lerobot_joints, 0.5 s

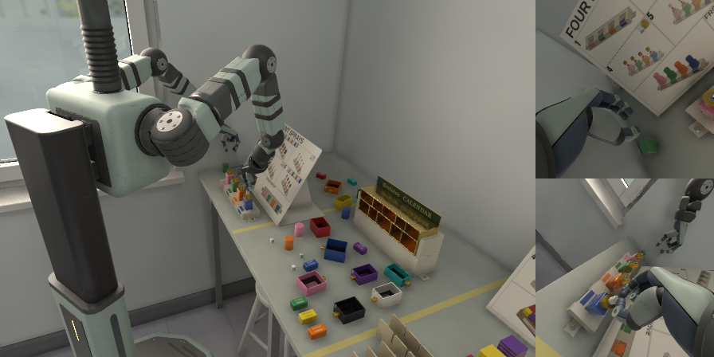R joints 121 2 -4 113 -35 9 -64, 449 -110 101, 0 0 -100, 50 86 -1, 0, tips 14 30 90, 16 44 92, 5 36 62, -9 34 55. L joints 111 0 -2 71 -20 -6 -22, 646 137 125, -1 0 -100, -86 50 0, 22, tips 12 -22 104, 20 -57 106, 5 -57 105, -8 -33 56. Torso joints 817. Base. Camera -420 -781 708, 74 50 -46, 57 -82 2
{"right_j1.pos": 120.8, "right_j2.pos": 2.3, "right_j3.pos": -3.7, "right_j4.pos": 112.8, "right_j5.pos": -34.8, "right_j6.pos": 9.0, "right_j7.pos": -63.7, "right_grip.pos": 0, "right_thumb_x.pos": 14.5, "right_thumb_y.pos": 29.9, "right_thumb_z.pos": 90.4, "right_index_x.pos": 16.1, "right_index_y.pos": 44.1, "right_index_z.pos": 91.9, "right_middle_x.pos": 5.2, "right_middle_y.pos": 36.3, "right_middle_z.pos": 62.2, "right_ring_x.pos": -8.6, "right_ring_y.pos": 33.9, "right_ring_z.pos": 55.4, "left_j1.pos": 110.9, "left_j2.pos": -0.3, "left_j3.pos": -2.4, "left_j4.pos": 70.8, "left_j5.pos": -20.1, "left_j6.pos": -6.3, "left_j7.pos": -21.6, "left_grip.pos": 28, "left_thumb_x.pos": 12.4, "left_thumb_y.pos": -21.8, "left_thumb_z.pos": 104.5, "left_index_x.pos": 19.8, "left_index_y.pos": -56.6, "left_index_z.pos": 105.6, "left_middle_x.pos": 5.2, "left_middle_y.pos": -56.6, "left_middle_z.pos": 105.5, "left_ring_x.pos": -8.4, "left_ring_y.pos": -33.4, "left_ring_z.pos": 55.7, "t1.pos": 816.6, "forward.pos": 0.0, "left.pos": 0.0, "turn_left.pos": 0.0}

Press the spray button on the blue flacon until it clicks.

{"right_j1.pos": 119.2, "right_j2.pos": 2.4, "right_j3.pos": -3.6, "right_j4.pos": 111.9, "right_j5.pos": -34.8, "right_j6.pos": 9.5, "right_j7.pos": -64.1, "right_grip.pos": 0, "right_thumb_x.pos": 14.4, "right_thumb_y.pos": 33.8, "right_thumb_z.pos": 89.8, "right_index_x.pos": 16.3, "right_index_y.pos": 40.8, "right_index_z.pos": 91.1, "right_middle_x.pos": 5.2, "right_middle_y.pos": 36.7, "right_middle_z.pos": 61.7, "right_ring_x.pos": -8.6, "right_ring_y.pos": 33.9, "right_ring_z.pos": 55.5, "left_j1.pos": 110.9, "left_j2.pos": -0.3, "left_j3.pos": -2.4, "left_j4.pos": 70.8, "left_j5.pos": -20.1, "left_j6.pos": -6.4, "left_j7.pos": -21.5, "left_grip.pos": 27, "left_thumb_x.pos": 12.4, "left_thumb_y.pos": -21.6, "left_thumb_z.pos": 104.5, "left_index_x.pos": 19.8, "left_index_y.pos": -56.7, "left_index_z.pos": 105.5, "left_middle_x.pos": 5.2, "left_middle_y.pos": -57.1, "left_middle_z.pos": 105.8, "left_ring_x.pos": -8.4, "left_ring_y.pos": -33.4, "left_ring_z.pos": 55.2, "t1.pos": 816.6, "forward.pos": 0.0, "left.pos": 0.2, "turn_left.pos": 0.0}
